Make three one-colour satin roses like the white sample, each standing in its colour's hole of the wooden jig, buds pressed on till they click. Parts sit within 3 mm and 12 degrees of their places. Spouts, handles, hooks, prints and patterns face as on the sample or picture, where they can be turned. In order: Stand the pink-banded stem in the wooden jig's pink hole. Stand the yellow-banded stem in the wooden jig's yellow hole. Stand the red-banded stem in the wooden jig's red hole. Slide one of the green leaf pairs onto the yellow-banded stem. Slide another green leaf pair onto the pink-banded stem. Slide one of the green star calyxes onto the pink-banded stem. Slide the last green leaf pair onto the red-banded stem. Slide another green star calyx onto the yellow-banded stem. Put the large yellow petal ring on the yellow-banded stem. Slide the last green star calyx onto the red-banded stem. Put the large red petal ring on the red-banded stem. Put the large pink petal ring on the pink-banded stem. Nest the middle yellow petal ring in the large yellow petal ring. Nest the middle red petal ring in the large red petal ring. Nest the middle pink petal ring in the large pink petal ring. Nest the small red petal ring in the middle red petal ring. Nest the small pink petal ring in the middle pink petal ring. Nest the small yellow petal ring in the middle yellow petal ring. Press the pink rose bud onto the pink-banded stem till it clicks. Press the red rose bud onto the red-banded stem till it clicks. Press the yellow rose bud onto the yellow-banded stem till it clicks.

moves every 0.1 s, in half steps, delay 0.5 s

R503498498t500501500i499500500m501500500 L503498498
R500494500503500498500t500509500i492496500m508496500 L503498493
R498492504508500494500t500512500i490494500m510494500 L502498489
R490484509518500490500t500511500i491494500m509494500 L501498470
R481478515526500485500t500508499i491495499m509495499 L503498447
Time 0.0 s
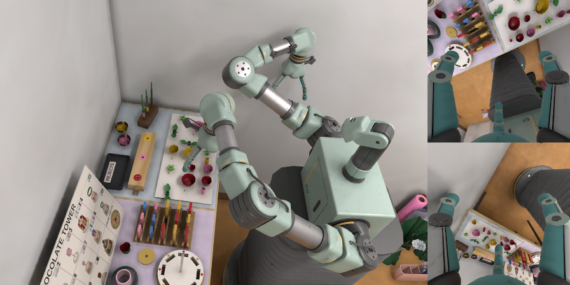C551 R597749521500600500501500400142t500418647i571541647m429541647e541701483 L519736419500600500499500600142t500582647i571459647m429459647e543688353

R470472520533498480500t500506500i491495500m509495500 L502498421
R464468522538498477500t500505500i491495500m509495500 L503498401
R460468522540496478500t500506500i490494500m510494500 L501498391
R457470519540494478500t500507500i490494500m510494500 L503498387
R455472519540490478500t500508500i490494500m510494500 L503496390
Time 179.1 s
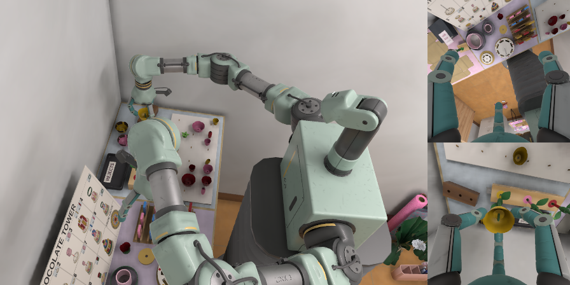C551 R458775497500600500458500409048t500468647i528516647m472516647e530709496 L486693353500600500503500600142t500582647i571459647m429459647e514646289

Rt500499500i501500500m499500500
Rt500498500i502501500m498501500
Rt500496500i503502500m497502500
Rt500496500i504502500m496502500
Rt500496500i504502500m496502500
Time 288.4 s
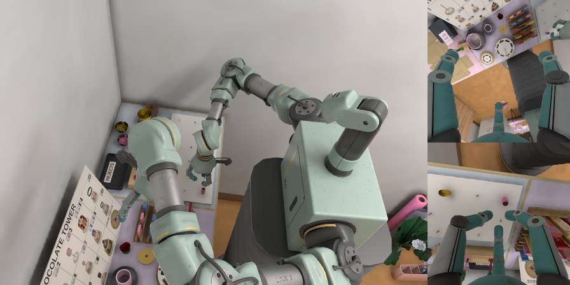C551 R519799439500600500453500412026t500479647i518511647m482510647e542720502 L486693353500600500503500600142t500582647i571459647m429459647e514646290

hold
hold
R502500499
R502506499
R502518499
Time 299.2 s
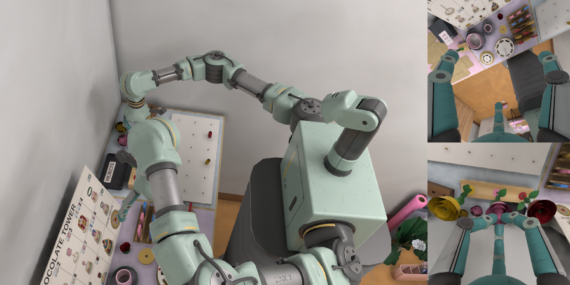C551 R456769468500600500453500412008t500489645i511507645m490507645e523703491 L486693353500600500503500600142t500582647i571459647m429459647e514646290

R511486505491500512500t500509496i487492493m513492493
R515488507489500513500t500507497i490494495m510494495
R516488508490500510500t500506498i492495496m508495496
R514492505493500508500t500504498i494496497m506496496
Rt500504498i495497497m505497497
Rt500503498i496497497m504498497
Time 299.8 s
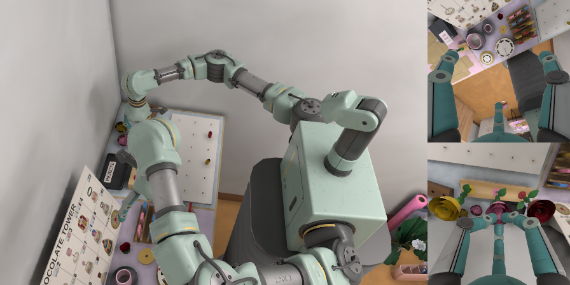C551 R456768469497600498453497412009t500488645i511507646m489507646e525703493 L486693353500600500503500600142t500582647i571459647m429459647e514646289

Rt500503499i497498498m504498498
Rt500502499m503498498
Ri497498499
Rm502498499
Ri498498499
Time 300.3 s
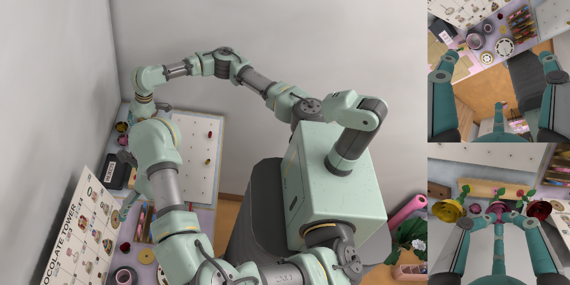C551 R459767470491599493454489412010t500487646i512507646m489507646e530704498 L486693353500600500503500600142t500582647i571459647m429459647e514646289

Rm502499499
R503500498
R503504498t500502499
R503504498
R502502499i498499499m502499499
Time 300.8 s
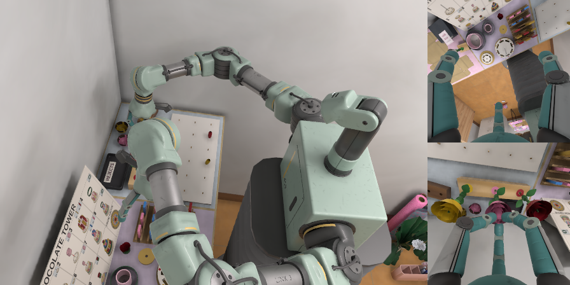C551 R458767470491599493454489412011t500487646i512507646m488507646e531704498 L486693353500600500503500600142t500582647i571459647m429459647e514646289

Rt500501500i499500500m501500500
Rt500499500i501500500m499500500
Rt500498500i502501500m498501500
hold
hold
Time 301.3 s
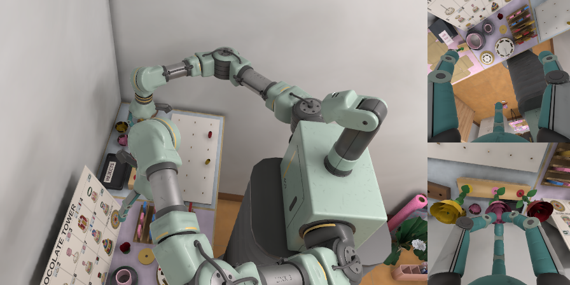C551 R458768470491599493454489412011t500487646i512507646m488507646e531704498 L486693353500600500503500600142t500582647i571459647m429459647e514646289

R503498498t500499500
hold
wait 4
R502496496
hold
Rt500495500i504502500m496502500
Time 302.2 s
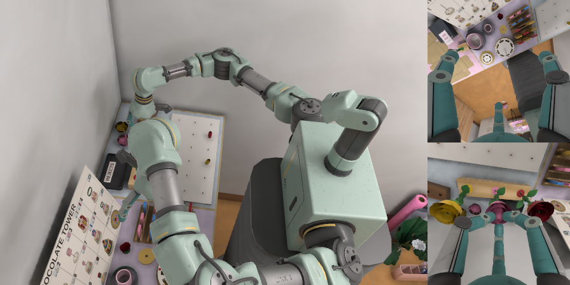C551 R458768470491599493454489412016t500484646i514508646m486508646e531705498 L486693353500600500503500600142t500582647i571459647m429459647e514646289

hold
Rm496502500
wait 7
R503494498
R503490498
R502484499
R504478499
R510472503
R522470509
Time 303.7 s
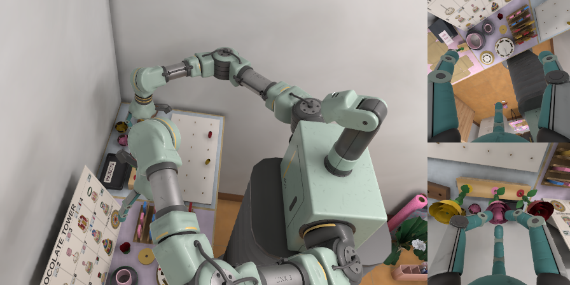C551 R458768470491599493454489412025t500479646i518510647m482511646e530705498 L486693353500600500503500600142t500582647i571459647m429459647e514646289

R543480521502500499500
R566498533
R588518545502500496500
R599532551
R606540556502500496500
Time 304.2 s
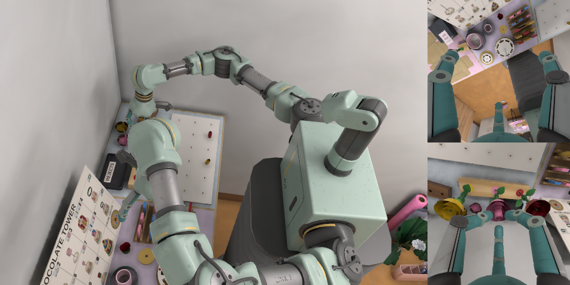C551 R459764471491599493454489412026t500479646i518510647m482511646e532702499 L486693353500600500503500600142t500582647i571459647m429459647e514646289

R609544557502500496500
R609546557504500495500
R609546557504500495500
R609546557504500495500
R610546558505500496500
